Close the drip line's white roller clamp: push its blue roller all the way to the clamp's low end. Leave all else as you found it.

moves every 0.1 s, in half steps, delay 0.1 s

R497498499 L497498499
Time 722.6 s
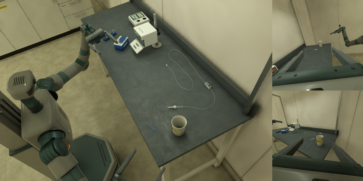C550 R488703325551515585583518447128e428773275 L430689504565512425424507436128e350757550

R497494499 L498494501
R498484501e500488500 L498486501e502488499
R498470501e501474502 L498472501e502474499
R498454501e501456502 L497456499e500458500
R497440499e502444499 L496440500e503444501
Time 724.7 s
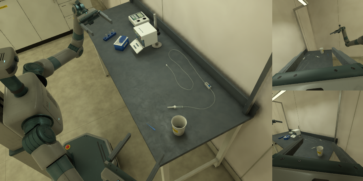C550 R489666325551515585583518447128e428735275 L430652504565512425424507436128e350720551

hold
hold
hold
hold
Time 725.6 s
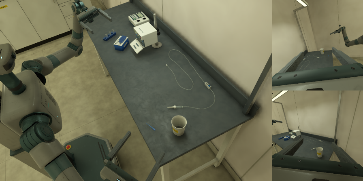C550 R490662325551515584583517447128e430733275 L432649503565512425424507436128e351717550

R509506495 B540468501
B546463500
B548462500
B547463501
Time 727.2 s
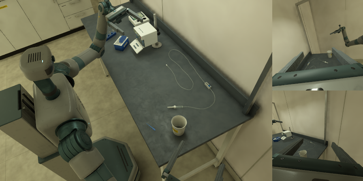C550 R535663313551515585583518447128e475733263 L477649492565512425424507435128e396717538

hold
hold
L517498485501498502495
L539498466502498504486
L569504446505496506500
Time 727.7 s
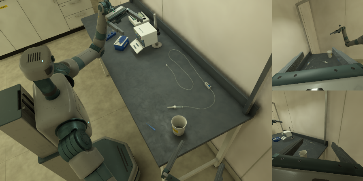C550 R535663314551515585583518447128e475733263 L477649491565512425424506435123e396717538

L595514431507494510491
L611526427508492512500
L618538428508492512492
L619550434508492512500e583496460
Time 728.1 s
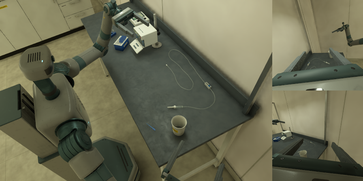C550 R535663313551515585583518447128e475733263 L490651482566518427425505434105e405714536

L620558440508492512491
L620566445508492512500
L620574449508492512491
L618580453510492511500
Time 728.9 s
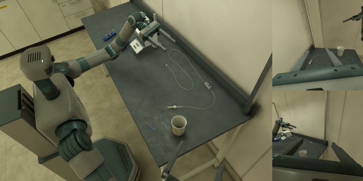C550 R535663313551515585583518447128e475733263 L527672465568533434430502428070e427714523

L608598469510492511491
L607602472510492511500
L605604473508492512491e556514438
L603606474508490512500e555512436
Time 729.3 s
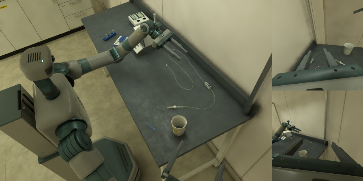C550 R535663313551515585583518447128e475733263 L545687460568540439433501426052e436715515

L600608476509490513495e554508434
L597612475511490512500
L595614476511490512500
L594616477510490511500
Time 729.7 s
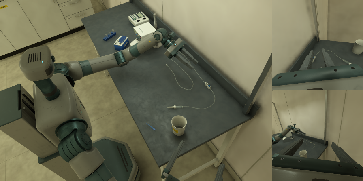C550 R535663313551515585583518447128e475733263 L561704456567548444436500423038e444716505

L589616477508492512500
L580612477506494508500
L570602478505494504500
L553584481
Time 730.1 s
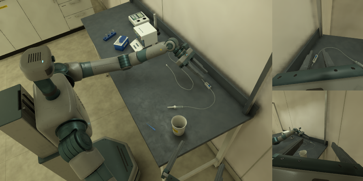C550 R535663313551515585583518447128e475733263 L575722452566554448439500421038e451716494

L537564485
L520538492
L509520495
hold
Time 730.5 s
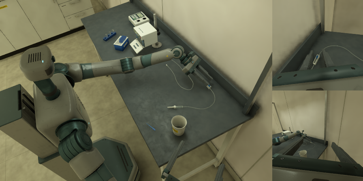C550 R535663313551515585583518447128e475733263 L583733449567555450440500420038e455716487

hold
L498498501500500500500
hold
hold
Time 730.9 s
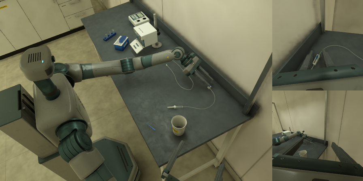C550 R535663313551515585583518447128e475733263 L584735449567555450440500420038e455717487

L496498500500500500462
L498500501
L498504501
L498506501
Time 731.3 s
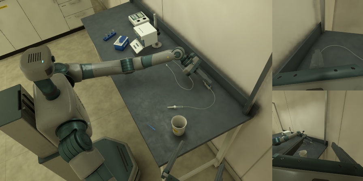C550 R535663313551515585583518447128e475733263 L584735449567555450440500420000e455717486

L498508501
L498508501
L501508502
L502510499
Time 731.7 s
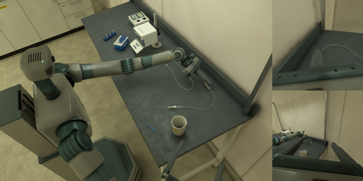C550 R535663313551515585583518447128e475733263 L584736449567555450440500420000e455717486

L504510498
L503510496
L503510496
L504512495
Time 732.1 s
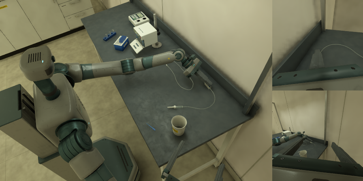C550 R535663313551515585583518447128e475733263 L585738448567555450440500420000e456717485

L504512495
L504512495
L504510498500500500500
L504510498
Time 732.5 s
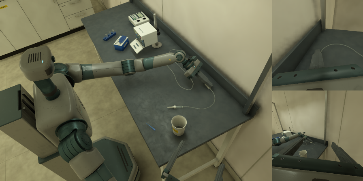C550 R535663313551515585583518447128e475733263 L586740447567555450440500420000e457717483

L504514498
L495498503
hold
hold
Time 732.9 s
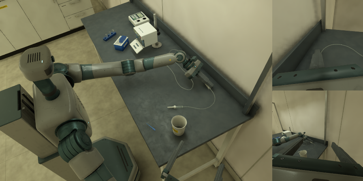C550 R535663313551515585583518447128e475733263 L587740447567555450440500420000e457717482

hold
L496498500
hold
L496504502
L496512502
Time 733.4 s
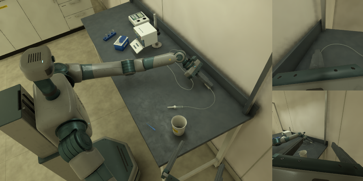C550 R535663313551515585583518447128e475733263 L586740447567555450440500420000e457717483

L493516508
L490518516
L488518524
L484520535
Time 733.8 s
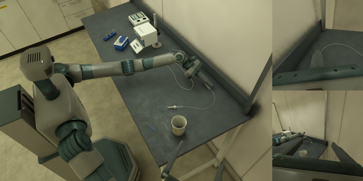C550 R535663313551515585583518447128e475733263 L586740448567554450440500420000e457717483

L481522541
L481522541
L485520532
hold
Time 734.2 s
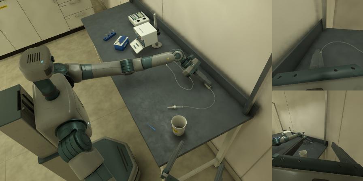C550 R535663313551515585583518447128e475733263 L584741452567554449440500420000e455719486

hold
L493518513
hold
hold
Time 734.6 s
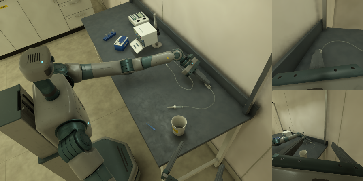C550 R535663313551515585583518447128e475733263 L584741454567554449440500420000e454719487

hold
hold
hold
hold
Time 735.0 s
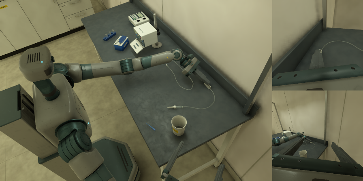C550 R535663313551515585583518447128e475733263 L583741454567554449440500420000e454719487

L496516506
L499512503
L500510500
L499504498
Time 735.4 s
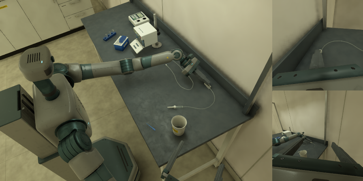C550 R535663313551515585583518447128e475733263 L583741454567554449440500420000e454719487

L500498500
L498490501
L496474502
L491452505501500502540
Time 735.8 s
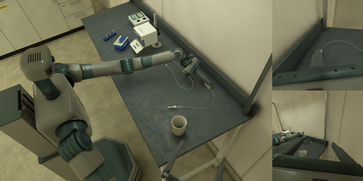C550 R535663314551515585583518447128e475733263 L584741454567555450440500420000e455718487

L478424514500500500540
L462406526500500500540
L442400541500500500540
L432404551500500500540e465488563
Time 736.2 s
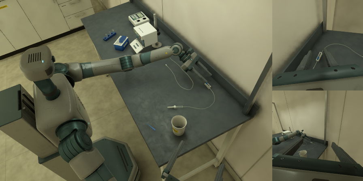C550 R535663313551515585583518447128e475732263 L581730456567556450440500420068e454715491

L431422549500500500540
L441442542500502500535
L458466528
L476482515
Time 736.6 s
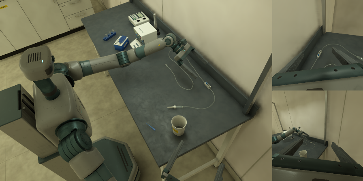C550 R535663313551515585583518447128e475732263 L571718463567556451440500420128e448714501

hold
hold
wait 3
L496496502
L495496503
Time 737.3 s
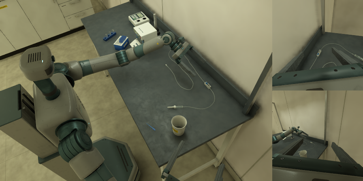C550 R535663313551515585583518447128e475733263 L569717464566556450440500420128e447713503

hold
hold
hold
hold
hold
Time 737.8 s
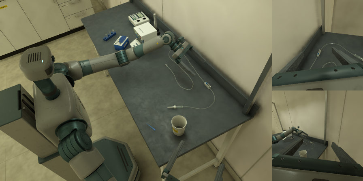C550 R535663313551515585583518447128e475733263 L569717465566556450440500420128e447713503

hold
hold
hold
hold
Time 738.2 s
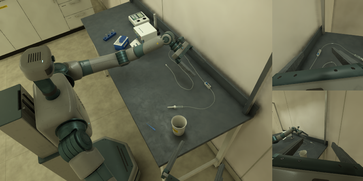C550 R535663313551515585583518447128e475733263 L569717465566556450440500420128e446713503

hold
hold
hold
hold
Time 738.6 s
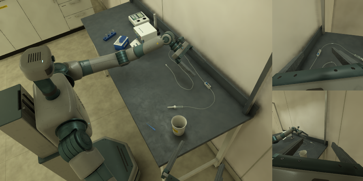C550 R535663313551515585583518447128e475733263 L569717465566556450440500420128e446713503

done
